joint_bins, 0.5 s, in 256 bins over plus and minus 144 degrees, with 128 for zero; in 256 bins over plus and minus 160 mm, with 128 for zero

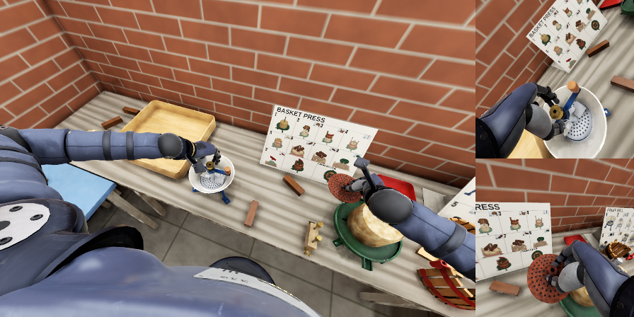R joints 36 62 -65 126 14 -75 120, 488 -255 998, 29 30 -91, 72 -69 0, 7, tips 15 32 124, 15 62 125, 7 45 63, -10 43 56, -22 41 51. L joints 58 68 -91 119 38 -40 45, 449 236 957, -1 0 -100, -89 45 1, 39, tips 15 -20 124, 24 -74 125, 6 -74 126, -10 -41 66, -21 -39 59. Torso joints 842. Base. Head 17 55. Camera 119 21 1543, 55 17 -82, 29 -96 0

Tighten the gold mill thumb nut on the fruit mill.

128 128 128 128 128 128 128 0 128 128 128 128 128 128 128 128 128 128 128 128 128 128 128 117 115 140 131 113 86 172 103 128 128 128 128 128 128 128 128 128 128 128 128 128 128 128 128 128 128 128 128 128
